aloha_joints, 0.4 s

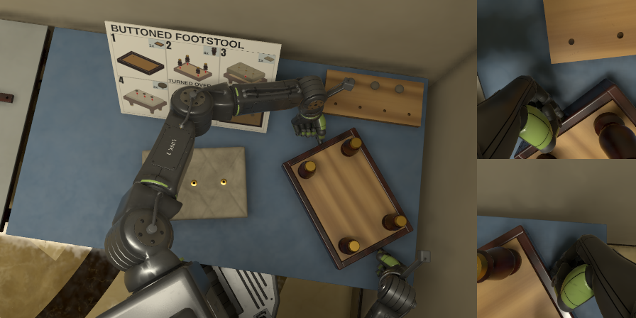R joints 23 12 -29 91 18 -86 98, 505 -80 28, 4 65 -76, 48 -68 -55, 0, tips 21 44 80, 17 51 125, 7 44 75, -10 40 66, -22 39 60. L joints 52 43 -66 65 82 -72 98, 524 255 27, -7 -79 -61, -9 -61 79, 0, tips 21 -44 81, 17 -50 125, 6 -44 74, -10 -40 66, -22 -39 60. Torso joints 453. Base. Camera 193 134 1236, 9 15 -98, 87 -50 0
[0.910, 0.747, -1.145, 1.138, 1.425, -1.253, 1.718, 0.00, 0.021, -0.044, 0.081, 0.017, -0.050, 0.125, 0.006, -0.044, 0.074, -0.010, -0.040, 0.066, -0.022, -0.039, 0.060, 0.401, 0.208, -0.501, 1.586, 0.311, -1.496, 1.705, 0.00, 0.021, 0.044, 0.080, 0.017, 0.051, 0.125, 0.007, 0.044, 0.075, -0.010, 0.040, 0.066, -0.022, 0.039, 0.060, 0.453, 0.000, 0.000, 0.000]

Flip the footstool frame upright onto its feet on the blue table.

[0.911, 0.724, -1.151, 1.153, 1.414, -1.255, 1.750, 0.00, 0.021, -0.044, 0.081, 0.018, -0.047, 0.125, 0.006, -0.044, 0.075, -0.010, -0.039, 0.067, -0.022, -0.039, 0.060, 0.412, 0.176, -0.521, 1.567, 0.292, -1.492, 1.718, 0.00, 0.021, 0.044, 0.080, 0.019, 0.042, 0.122, 0.007, 0.044, 0.075, -0.010, 0.040, 0.066, -0.022, 0.039, 0.060, 0.453, 0.000, 0.000, 0.000]
